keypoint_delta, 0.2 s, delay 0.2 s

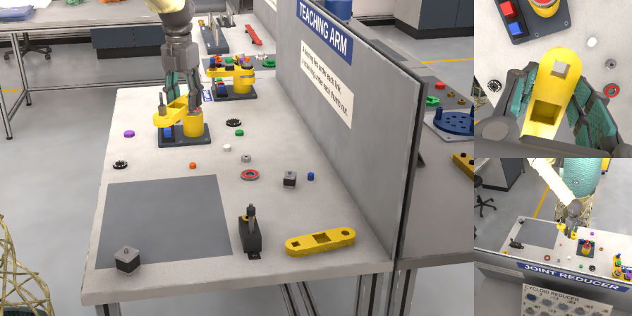R -146 488 1249, 1 100 0, 91 -1 -42, 50. Base. Camera 652, -1 47 88, 100 2 0

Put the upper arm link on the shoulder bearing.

R508482581501501466493501539 B500500500
